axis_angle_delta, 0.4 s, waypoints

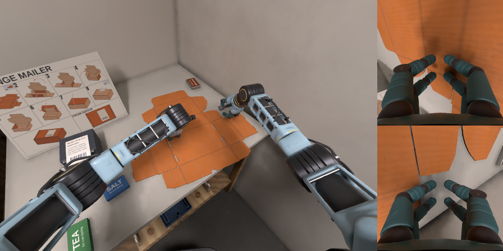R 705 -254 21, 53 13 -84, 79 27 55, 13, tips 18 -14 131, 19 15 131, -19 15 131, -19 -15 131. L 603 28 23, 51 18 -84, -79 -27 -54, 13, tips 19 14 131, 19 -15 131, -19 -15 131, -19 14 131. Base. Head -6 48. Camera 132 -9 569, 66 -7 -75, -10 -100 0

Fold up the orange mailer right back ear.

right position: -0.5 1.5 0.3; rotation: 0.69 0.33 0.65 2.3; gripper: 1.6; thumb: 0.0 -0.2 0.0; index: 0.0 0.0 0.0; middle: 0.0 0.0 0.0; ring: 0.0 0.0 0.0
left position: 0.0 0.0 -1.4; rotation: 0.49 0.83 0.28 0.1; gripper: 1.6; thumb: 0.0 0.3 0.1; index: 0.0 0.0 0.0; middle: 0.0 0.0 0.0; ring: 0.0 0.3 0.1
base: 0.0 0.0 0.0
head: -0.1 0.0
